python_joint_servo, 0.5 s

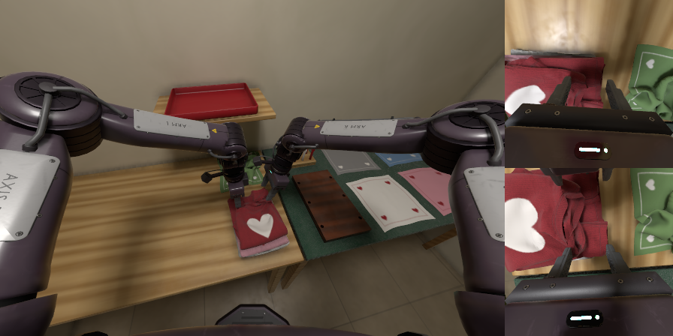R joints 105 23 -121 86 -51 25 -126, 537 -55 114, -4 29 -96, 97 23 3, 58. L joints 111 13 -126 91 -59 19 90, 509 61 112, 2 1 -100, 97 23 2, 60. Torso joints 730. Base. Head 0 45. Camera 140 0 643, 70 0 -71, 0 -100 0
right.servo_j([1.831, 0.408, -2.114, 1.493, -0.887, 0.432, -2.207])
right.gripper.move(0.058)
left.servo_j([1.938, 0.222, -2.198, 1.581, -1.026, 0.327, 1.572])
left.gripper.move(0.060)
torso.move(0.730)
base.move(0.000, 0.000, 0.000)
head.move(0.001, 0.787)

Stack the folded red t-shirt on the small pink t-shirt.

right.servo_j([1.874, 0.585, -2.098, 1.796, -0.850, 0.232, -2.149])
right.gripper.move(0.007)
left.servo_j([1.974, 0.254, -2.140, 1.819, -1.054, 0.146, 1.753])
left.gripper.move(0.009)
